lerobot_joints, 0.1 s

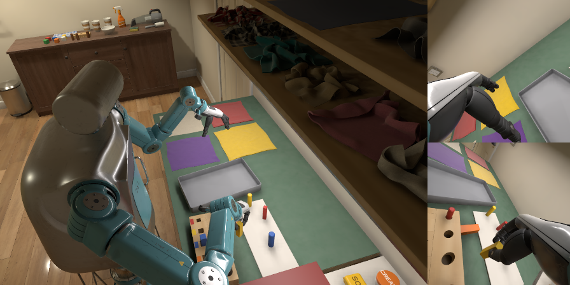R joints 68 40 -90 111 41 -51 41, 444 -76 126, 0 0 -100, 74 67 0, 14, tips 16 32 125, 21 62 125, 4 61 126. L joints 23 26 8 123 19 -106 18, 460 360 243, 0 -1 -100, -97 -26 0, 96, tips 15 12 123, 21 -106 124, 4 -106 125. Torso joints 367. Base. Camera 265 -756 1033, 13 79 -60, 98 -20 -6
{"right_j1.pos": 67.7, "right_j2.pos": 39.8, "right_j3.pos": -89.8, "right_j4.pos": 111.1, "right_j5.pos": 41.0, "right_j6.pos": -51.4, "right_j7.pos": 40.6, "right_grip.pos": 15, "right_thumb_x.pos": 15.5, "right_thumb_y.pos": 31.9, "right_thumb_z.pos": 124.5, "right_index_x.pos": 21.5, "right_index_y.pos": 62.1, "right_index_z.pos": 124.9, "right_middle_x.pos": 4.3, "right_middle_y.pos": 60.5, "right_middle_z.pos": 125.8, "left_j1.pos": 22.7, "left_j2.pos": 25.5, "left_j3.pos": 7.6, "left_j4.pos": 123.2, "left_j5.pos": 18.6, "left_j6.pos": -105.9, "left_j7.pos": 18.1, "left_grip.pos": 100, "left_thumb_x.pos": 15.2, "left_thumb_y.pos": 12.0, "left_thumb_z.pos": 123.1, "left_index_x.pos": 21.2, "left_index_y.pos": -105.7, "left_index_z.pos": 124.2, "left_middle_x.pos": 4.1, "left_middle_y.pos": -106.2, "left_middle_z.pos": 125.3, "t1.pos": 367.4, "forward.pos": 0.0, "left.pos": 0.0, "turn_left.pos": 0.0}

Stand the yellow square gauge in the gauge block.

{"right_j1.pos": 68.8, "right_j2.pos": 39.1, "right_j3.pos": -91.6, "right_j4.pos": 112.4, "right_j5.pos": 44.3, "right_j6.pos": -49.1, "right_j7.pos": 34.1, "right_grip.pos": 0, "right_thumb_x.pos": 15.8, "right_thumb_y.pos": 39.8, "right_thumb_z.pos": 122.2, "right_index_x.pos": 21.1, "right_index_y.pos": 57.7, "right_index_z.pos": 123.5, "right_middle_x.pos": 4.5, "right_middle_y.pos": 57.3, "right_middle_z.pos": 124.5, "left_j1.pos": 22.7, "left_j2.pos": 25.5, "left_j3.pos": 7.6, "left_j4.pos": 123.2, "left_j5.pos": 18.6, "left_j6.pos": -105.9, "left_j7.pos": 18.1, "left_grip.pos": 100, "left_thumb_x.pos": 15.1, "left_thumb_y.pos": 12.0, "left_thumb_z.pos": 123.1, "left_index_x.pos": 21.2, "left_index_y.pos": -105.7, "left_index_z.pos": 124.2, "left_middle_x.pos": 4.1, "left_middle_y.pos": -106.2, "left_middle_z.pos": 125.3, "t1.pos": 367.4, "forward.pos": 0.0, "left.pos": 0.0, "turn_left.pos": 0.0}
